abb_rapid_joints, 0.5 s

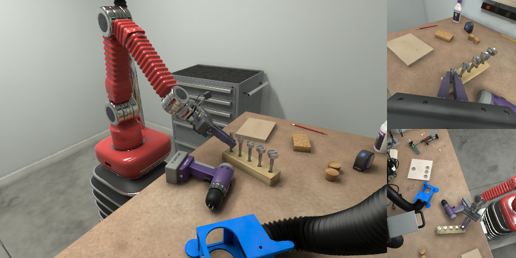R joints 7 7 127 79 32 -111, 581 75 74, 59 45 -67, 62 -79 1, 11. Camera 935 -610 524, -55 70 -45, 80 60 -5
MoveAbsJ [7.0,7.0,127.5,78.7,32.2,-110.8], vmax, fine, tool0;
g_MoveTo 11.2;

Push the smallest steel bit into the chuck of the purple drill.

MoveAbsJ [8.7,2.7,122.6,65.2,36.8,-91.8], vmax, fine, tool0;
g_MoveTo 0.0;
